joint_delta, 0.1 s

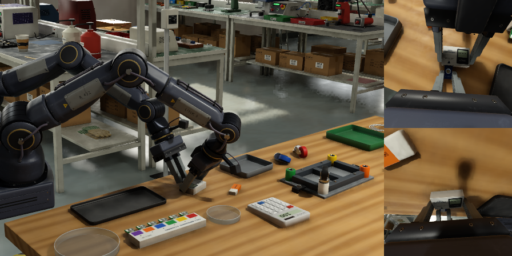R joints 20 52 -22 61 17 85 29, 492 -396 20, -20 47 -86, -92 -39 0, 70. L joints -41 80 14 53 -26 36 -8, 489 -344 21, 20 -47 -86, -92 -38 0, 19. Torso joints 459. Camera -381 -1655 661, 54 79 -29, 83 -56 2

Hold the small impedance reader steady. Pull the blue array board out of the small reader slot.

R501500497497499495503490 L507475495549498482505490
